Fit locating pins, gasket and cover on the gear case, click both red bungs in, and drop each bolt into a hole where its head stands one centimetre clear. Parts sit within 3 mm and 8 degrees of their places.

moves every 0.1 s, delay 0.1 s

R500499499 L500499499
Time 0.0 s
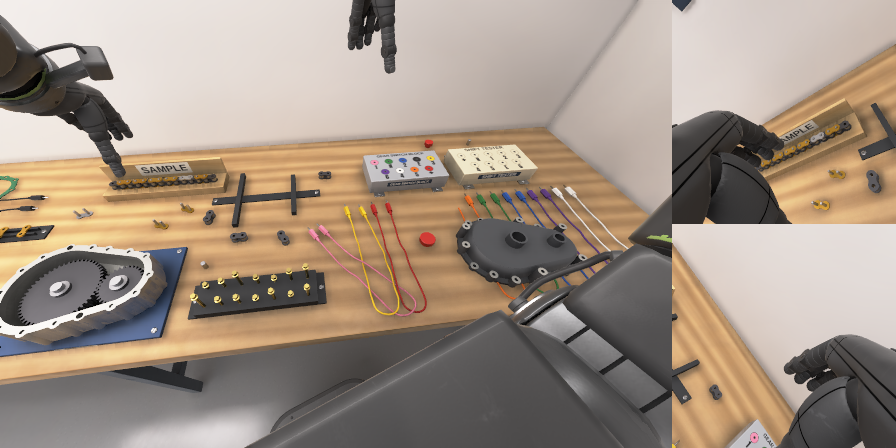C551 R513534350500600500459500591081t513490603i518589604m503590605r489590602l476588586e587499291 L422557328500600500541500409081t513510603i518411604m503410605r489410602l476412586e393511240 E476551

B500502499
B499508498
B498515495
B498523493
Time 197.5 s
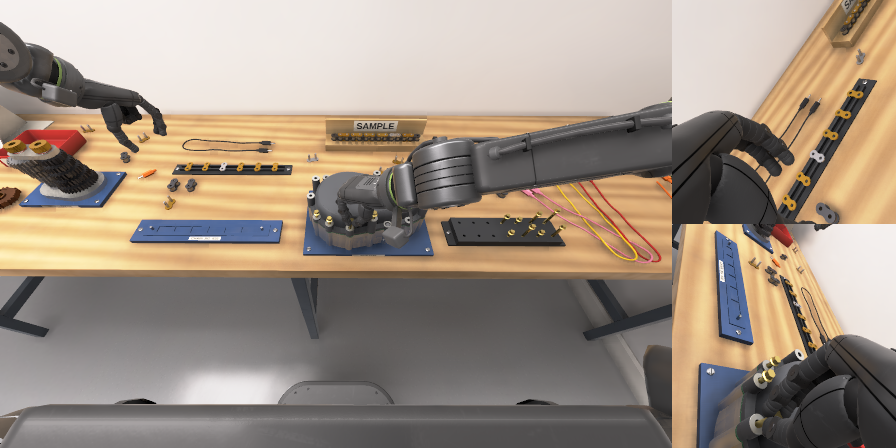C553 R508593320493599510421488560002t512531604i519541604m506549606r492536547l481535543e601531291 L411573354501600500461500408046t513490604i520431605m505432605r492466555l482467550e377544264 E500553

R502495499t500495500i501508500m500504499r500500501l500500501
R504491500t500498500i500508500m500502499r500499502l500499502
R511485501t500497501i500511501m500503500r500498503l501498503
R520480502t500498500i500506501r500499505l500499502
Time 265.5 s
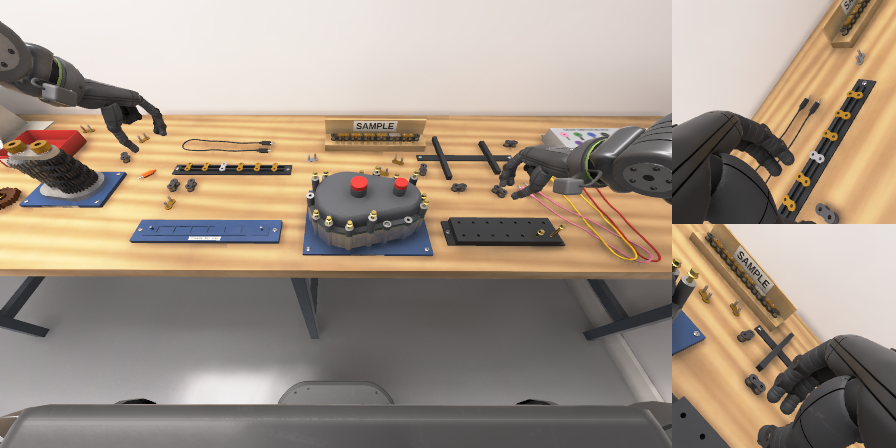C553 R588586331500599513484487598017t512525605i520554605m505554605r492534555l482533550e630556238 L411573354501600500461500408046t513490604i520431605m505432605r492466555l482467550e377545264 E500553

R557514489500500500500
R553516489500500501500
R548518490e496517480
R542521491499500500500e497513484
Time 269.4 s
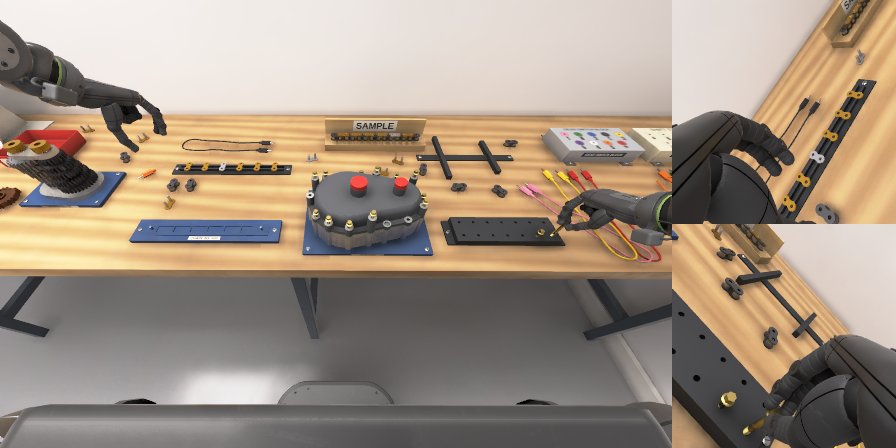C553 R618602326498599512484488598001t513533604i520547605m505547605r492534551l482533546e628566224 L411572354501600500461500408046t513490604i520431605m505432605r492466555l482467550e377545264 E500553

R477466501500499500500l500501499
R468467503e502494514
R460469503
R453472504
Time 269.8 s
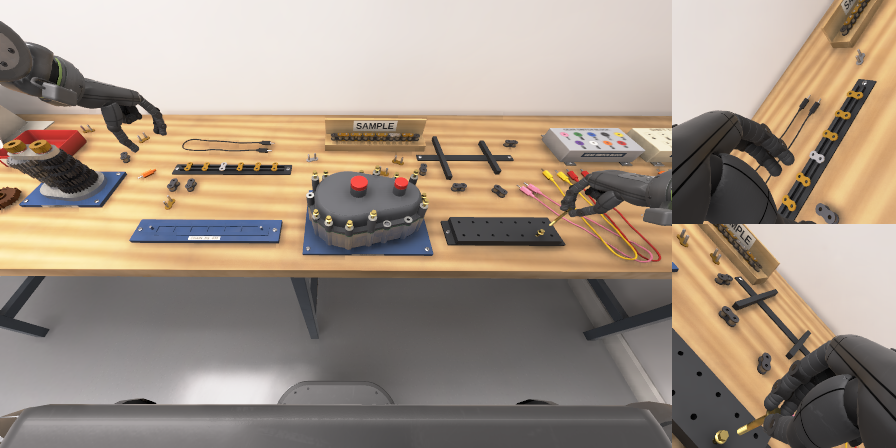C553 R609591327498599512483488598001t513533604i520547605m505547605r491535549l482534545e629564228 L411573354501600500461500408046t513490604i520431605m505432605r492466555l482467550e377545264 E500553

R447474504
R441476505
R437479505
R435480505l501500501
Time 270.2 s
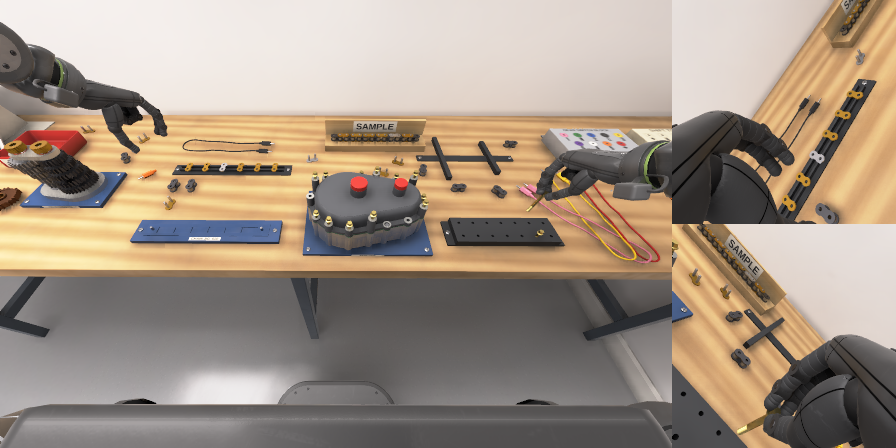C553 R590582329498599512483488598001t513533604i520547605m505547605r491535549l482534545e630556237 L411573354501600500461500408046t513490604i520431605m505432605r492466555l482467550e377545264 E500553

R434482505
R433484505
R432486505e482456552
R431488505
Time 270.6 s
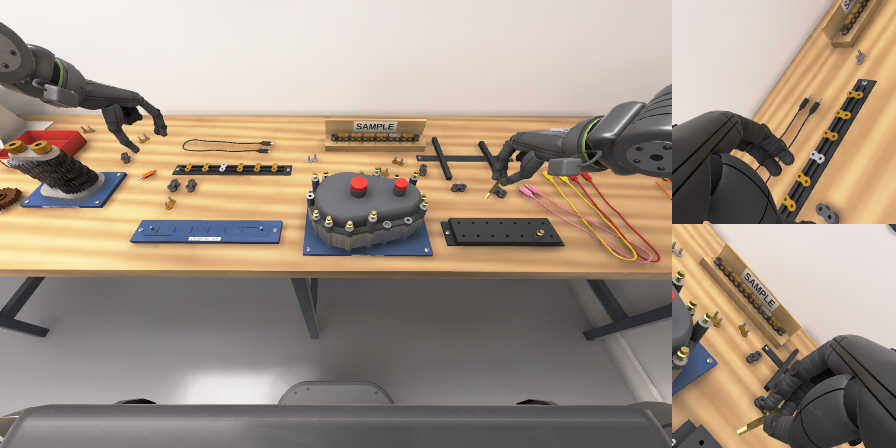C553 R567576331498599512483488598001t513533604i520547605m505547605r491535550l482534545e626543254 L411573354500600500461500408046t513490604i520431605m505432605r492466555l482467550e377545264 E500553

R431489505
R431491505
R431492505e454462553
R432494505e449465549
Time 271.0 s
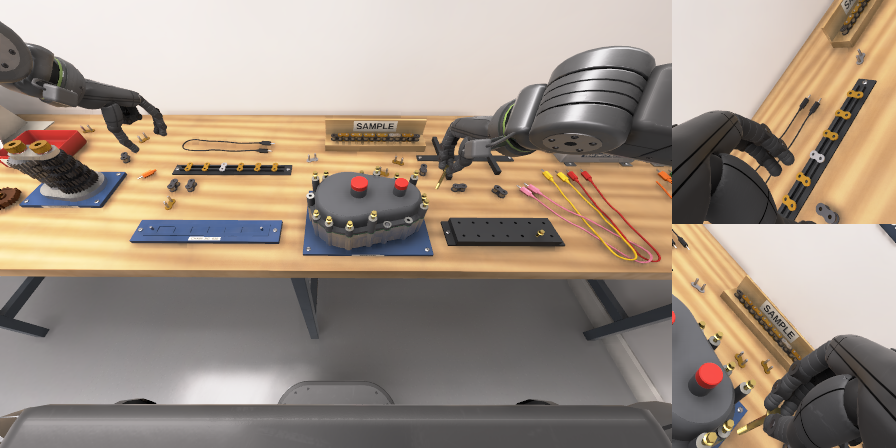C553 R542572333498599512483488598001t513533604i520547605m505547605r491535550l482534545e614527274 L411573354501600500461500408046t513490604i520431605m505432605r492466555l482467550e377545264 E500553

R433496505e444471546
R434499505e443478542
R436501505e442484538
R440503505e444489533
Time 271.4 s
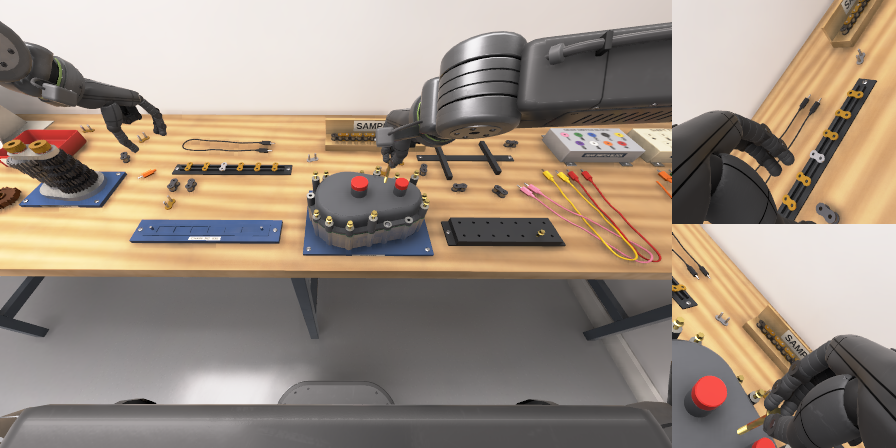C553 R518571335498599511483488598001t513533604i520547605m505547605r491535550l482534545e594518289 L411573354501600500461500408046t513490604i520431605m505432605r492466555l482467550e377545264 E500553

R445505505e446494528
R450509504e450500524
R455513504e454504520
R464517503
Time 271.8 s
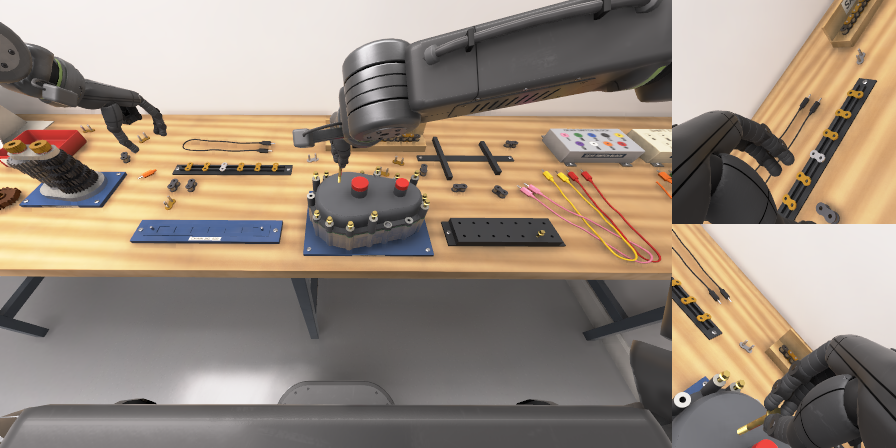C553 R499574337498599511483488598001t513533604i520547605m505547605r491535550l482534545e575516298 L411573354501600500461500408046t513490604i520431605m505432605r492466555l482467550e377545264 E500553

R472520502
R482518501
R490513501
R497507500
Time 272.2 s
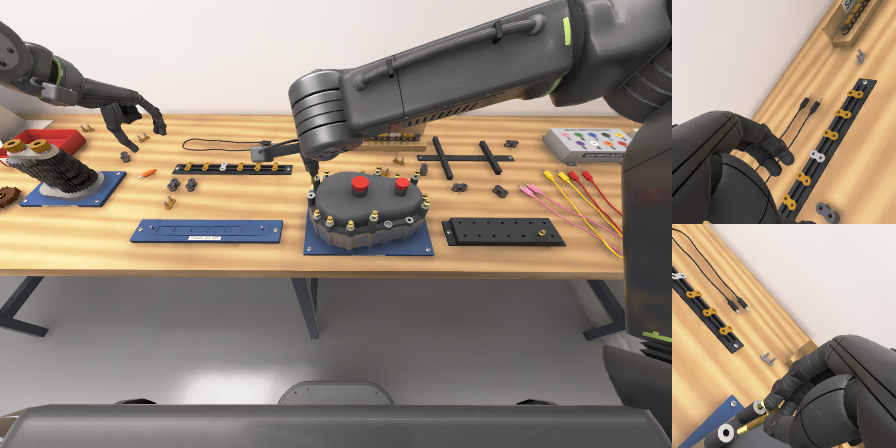C553 R489580338498599512483488598001t513533604i520547605m505547605r491535550l482534545e567519302 L411573354501600500461500408046t513490604i520431605m505432605r492466555l482467550e377545264 E500553

R500503499l500500499
Rr500501499
hold
hold
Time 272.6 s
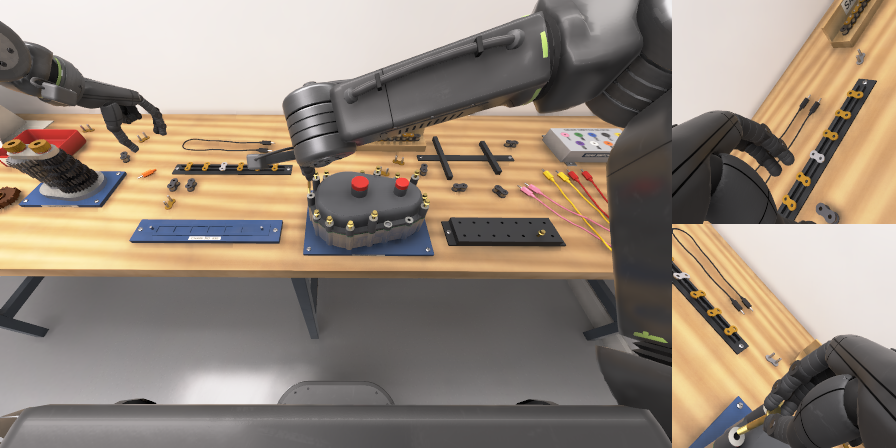C553 R488582338498599512483488598001t513533604i520547605m505547605r491535549l482534544e566520302 L411573354501600500461500408046t513490604i520431605m505432605r492466555l482467550e377545264 E500553

R501500499500500498500
R500501499500500495500
R499503499501500494500
R499505499
R500506499
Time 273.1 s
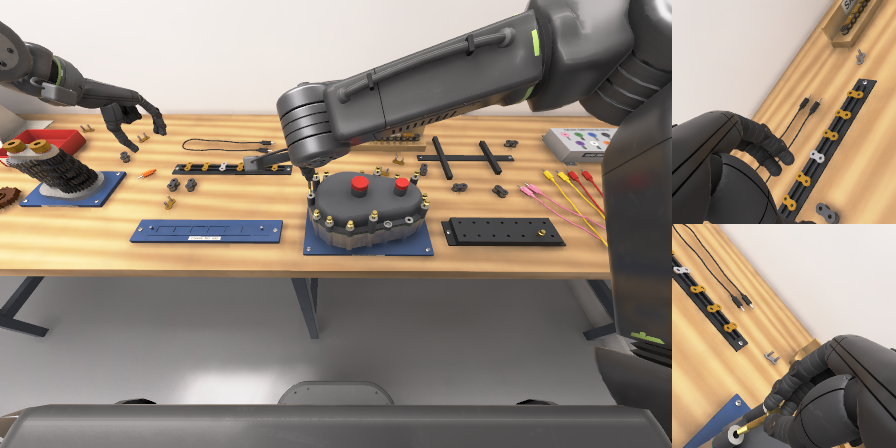C553 R488583338503599512482489598001t513533604i520547605m505547605r491535549l482534544e563519303 L411573354501600500461500408046t513490604i520431605m505432605r492466555l482467550e377545264 E500553

R501506499
R502506498
R501506498
R501506499
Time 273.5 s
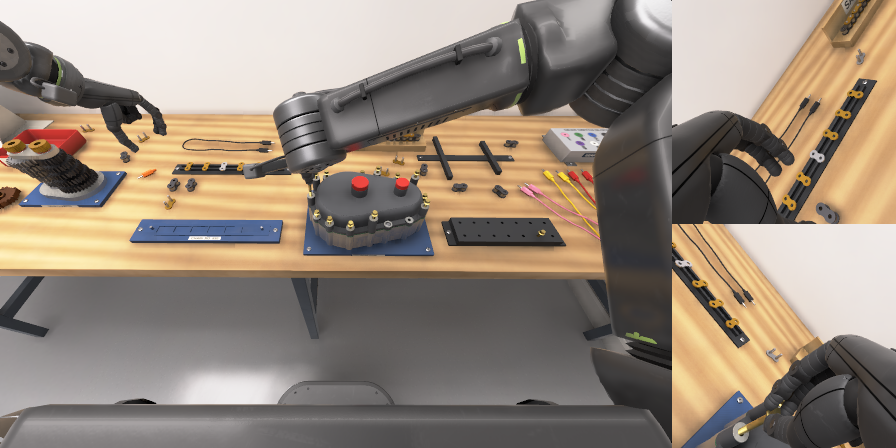C553 R488585338503599512482488598001t513533604i520547605m505547605r491535549l482534544e563521303 L411573354501600500461500408046t513490604i520431605m505432605r492466555l482467550e377545264 E500553

R501506499
R501507499
R501507499
R501507499e497501501
